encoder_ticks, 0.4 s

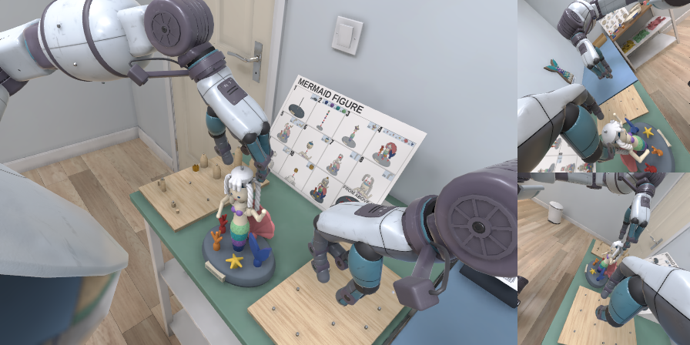R joints 146 56 -91 131 112 -59 -5, 520 -62 222, 0 -2 -100, 19 98 -2, 7, tips 21 38 153, 23 78 155, 8 54 93. L joints 140 71 -80 129 113 -66 -23, 558 186 265, 21 1 -98, -17 98 -2, 36, tips 21 -19 153, 22 -97 155, 9 -54 92. Torso joints 293. Camera 239 -167 609, 57 56 -60, 74 -67 8
3706,2690,1010,3536,3317,1378,1993,7,21,38,153,23,78,155,8,54,93,3646,2856,1139,3513,3328,1299,1784,36,21,-19,153,22,-97,155,9,-54,92,293

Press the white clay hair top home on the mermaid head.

3707,2690,1010,3536,3317,1378,1994,8,22,38,153,23,79,155,8,54,93,3638,2882,1139,3538,3296,1336,1819,36,21,-19,153,22,-97,155,9,-54,92,293
